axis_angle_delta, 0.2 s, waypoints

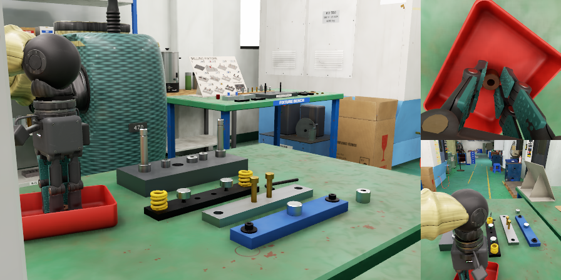R 682 -377 884, 0 0 -100, -100 -7 0, 23. Base. Camera 1379 -571 1125, -80 57 -19, 58 81 0

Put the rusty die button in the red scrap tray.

position: 0.0 -0.1 0.0; rotation: 0.04 -0.02 1.00 0.6; gripper: 3.6
base: 0.0 0.0 0.0
